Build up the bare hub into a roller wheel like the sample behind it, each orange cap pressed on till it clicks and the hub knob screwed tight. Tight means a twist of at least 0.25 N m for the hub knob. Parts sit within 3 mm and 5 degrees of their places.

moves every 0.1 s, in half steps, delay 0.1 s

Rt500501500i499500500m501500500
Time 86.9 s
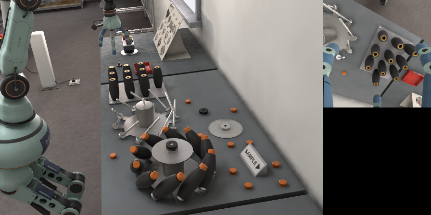C530 R436642655501600500493500600142t500418647i571541647m429541647e363568608

R498510500500498500500t500512500i490494500m510494500
R494528501500496500500
R488550501500494500500t500511499i491495499m509495499
R482566502500492500500t500507499i491495499m509495499
R478580503500490500500t500506500i490495500m510495500
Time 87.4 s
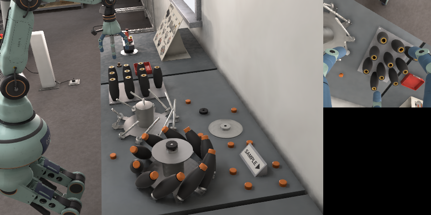C530 R435648655501600500490500600124t500430647i561535647m439535647e363568609

R477584505500488500500t500505500i490494500m510494500
R477582505500488502500t500506500i489494500m511494500
R478582503500486502500t500507500i490494500m510494500
R484568501500488500500t500508500i490494500m510494500
R490548500t500508500i490494500m510494500
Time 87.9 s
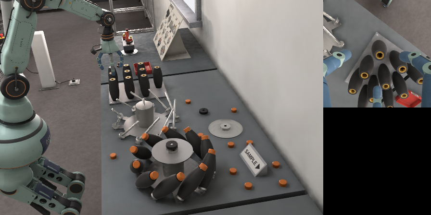C530 R428672656500600500478500597092t500441646i544526647m456526647e366569611

R496528499500498500500t500508500i490494500m510494500
Rt500509500i495497500m505497500
Rt500510500i496497500m504497500
Rt500512500i496498500m504498500
Rt500501500i497498500m503498500
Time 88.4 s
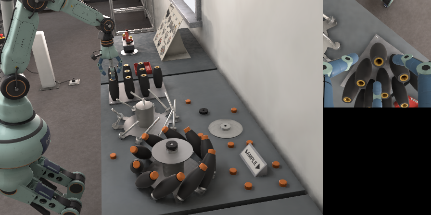C530 R428678656500600500476500597069t500453647i535520647m465520647e368570612

Rt500507499i488493497m512493497
Rt500502500i499499500m501499500
R498524502t500509499i493496498m507496498
R495558507t500509500i498499501m502499501
R495566507502498500500t500511501
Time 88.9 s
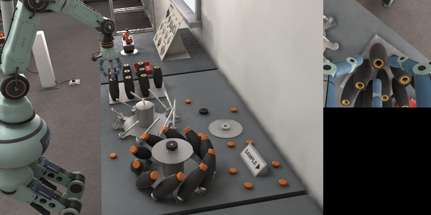C530 R427681656500600500476500597049t500464646i527515645m473515645e369571613

R498552502t500509500i498499501m502499501
R498530498t500504501i497498501m503498501
Rt500502499i498499499m502499499
R500502500t500510496i488493495m513493495
Rt500517492i480489489m521488489
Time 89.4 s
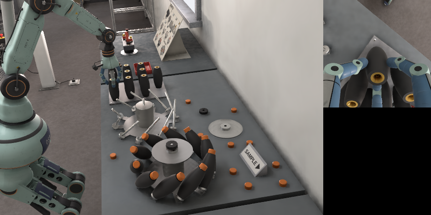C530 R427691657500600501475499597040t500472647i524514646m475514647e373574616

Rt500518493i479488490m522488489
Rt500517493i479488490m522487489
Rt500518493i478488489m523487488
hold
R500484500498500498500t500517493
R500460502
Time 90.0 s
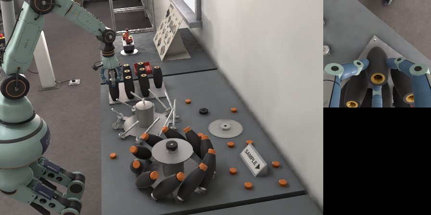C530 R427691657500600501475499597037t500475646i523513645m476514646e373574616

R506438499489494498500t500516493i479488490m522487489
R517424492479486496500
R536426486472482494500
R557436480468482493500t500515493i480489490m521488489
R573446476468482493500
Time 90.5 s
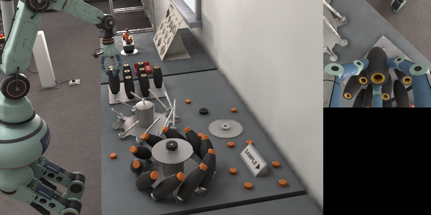C530 R431675655504599487467514593037t500475646i523513646m477514646e369571615

R583460476468482493500
R589472477468482493500
R594480480468480493500
R597490484468480493500t500516493i478489489m522487489
R599500487467480491500
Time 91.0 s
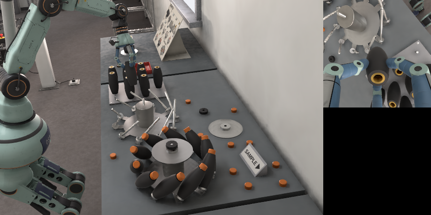C530 R454664648515590460454542578037t500475646i523513646m477514646e379580623

R601512487467480491500
R601524483467480491500
R581532479472484492500
R549534479480488494500
R525526482489492496500
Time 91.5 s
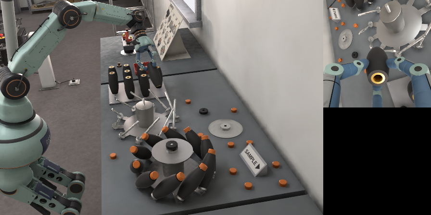C530 R478666643528576441447563557037t500475646i523513646m476514646e394597633

hold
R502502498
hold
hold
R503502495
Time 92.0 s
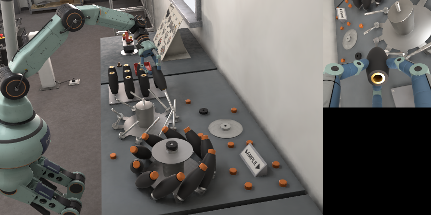C530 R483670640532571437446568550037t500475646i523513646m476514646e396599633

R508506490498502500500
R510510488
R510512488498502500500
R509516484
R510524478
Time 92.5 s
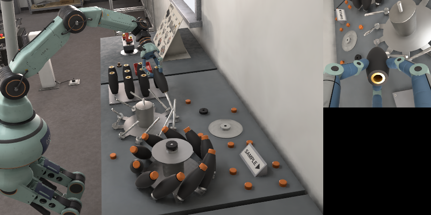C530 R485673638531571436446568550037t500475646i523513646m476514646e397601633

R517538464
R524554450
R530568438
R532570438
R527560445
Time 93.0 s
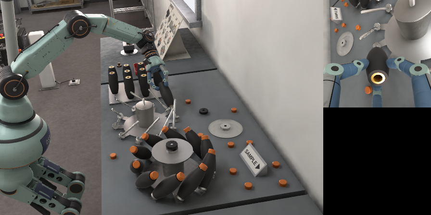C530 R491685626530571436446568550037t500475646i523513646m476514646e402606629

R519544457
R509524476
R502510491t500515494i478490490
hold
hold
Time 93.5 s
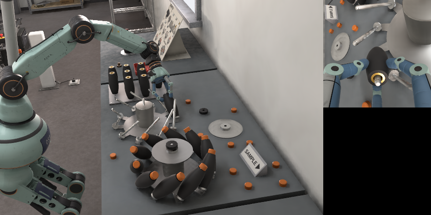C530 R496696617531571436446568550037t500475646i523513646m476514646e407611626

Rt500511496i484493493m516491493
Rt500503499i495498499m505497499
R500498500t500499500i501501500m499501500
R498496502t500497500i503502500m497502500
R495486513500500502500t500494500i505502500m496502500
R488470529502498502500t500491500i508504500m493504500
R480454549509494506500i506503500m495503500
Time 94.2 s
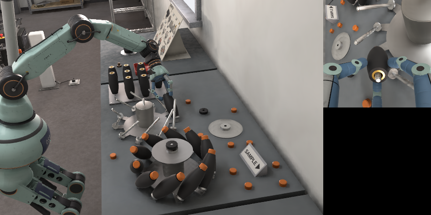C530 R495693619530571436446568550046t500470646i527516646m472516646e406610626

R473444565515488513500i503502500m497502500
R473448577520486516500
R474460587520486518500
R472472590520486518500
R471480594520484516500t500499501
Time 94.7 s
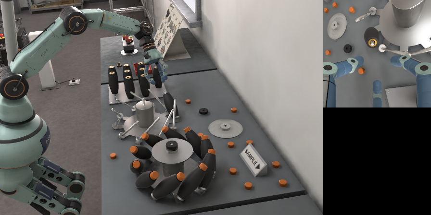C530 R487681640527583452432552552056t500464646i531518646m469518646e400601629

R469486593520486516500
R467490595522486518500
R465494595522486518500
R465496593520486516500i501500501
R462496590520486516500
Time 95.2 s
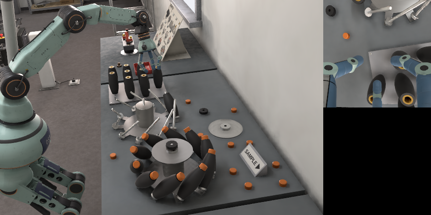C530 R478678666519594472418531549057t500463647i531518646m469518646e397601635

R460498592522486516500
R460500592520486516500
R459500588520486516500
R459502586520486516500
R463504577517488515500
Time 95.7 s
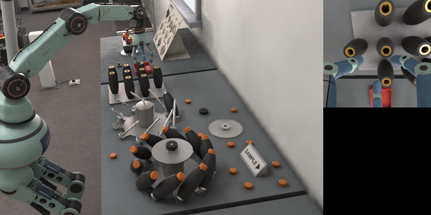C530 R466677692507599491409510541057t500463647i532518647m469518646e395606642

R473510557513492512500
R486512532509496506500
R494510511505498503500
hold
hold
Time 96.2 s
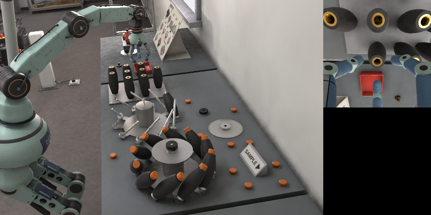C530 R461680703500600500406500535057t500463647i532518647m469518646e396611646

hold
R501528496t500512500i490494500m510494501
R500556492t500507499i492496498m507496499
R500554492t500504500i496498500m503498500
R500534498502500498500t500502499i497499499m503498499
R498516500t500511497i488493496m512493496
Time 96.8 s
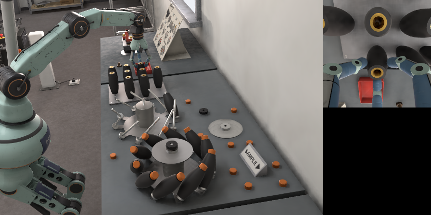C530 R461688702500600500407500536042t500471646i525514646m475515646e396612646

R498504500500500500500t500505500i496498500m503498500
Rt500506498i493496497m507496497
R500498500t500514494i482490491m517490491
R500476500500500498500t500519491i476486487m524486487
R500448500497500497500t500517492i478487488m522488488
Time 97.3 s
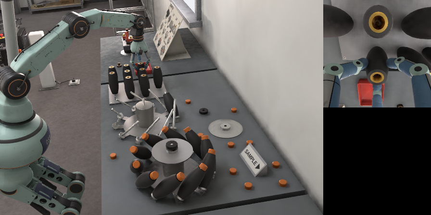C530 R461690702500600500407500536038t500473646i523514646m477513646e396611646

R498418500494498489500i479487489m521488490
R498400500488496480500t500516493i480487489
R496392491485494477500m520488490
R493402475485496477500
R487420448485496477500
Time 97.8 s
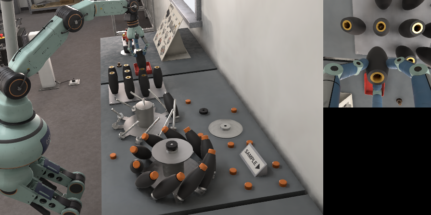C530 R461668701513599493407515533036t500474646i523514646m478513645e390602645

R481440422485496477500
R478468407485494477500
R476488399485494477500
R476504397485496479500
R476514397485496479500
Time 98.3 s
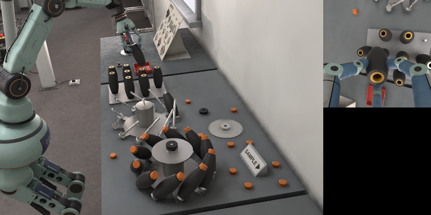C530 R457655679536591481412540525036t500474646i522514646m478513645e375580630

R478524396483496477500
R481532400483496477500
R488542404485496479500
R498546413486498481500
R511544434488498484500
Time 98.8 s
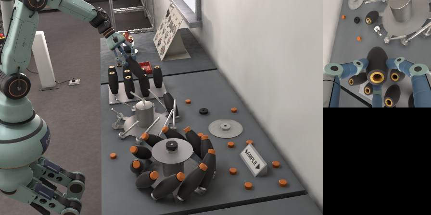C530 R452663651556578471422561514036t500474646i522514646m478513645e365570616

R517536464494498489500
R513522485497500495500
hold
hold
hold
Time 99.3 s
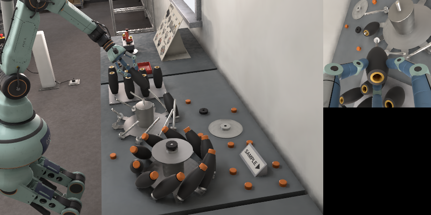C530 R455670641562571468427568510036t500474646i522514646m478513645e367571615

R505504495498500498500
R510510492497500497500
R512514491
R513516493
R518522490
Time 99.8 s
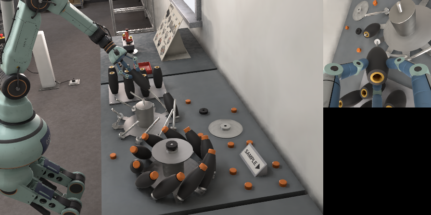C530 R457672640563570467428569509036t500474646i522514646m478513645e369572616

R529532484
R544548476
R555560472
R559566469
R557564470500500498500
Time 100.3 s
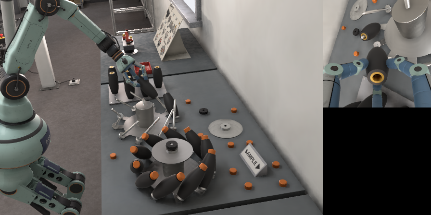C530 R467683634563570467428569509036t500474646i522514646m478513645e379578619

R544550476
R531534483i481486490m520489490
R514516491
R503504497
hold
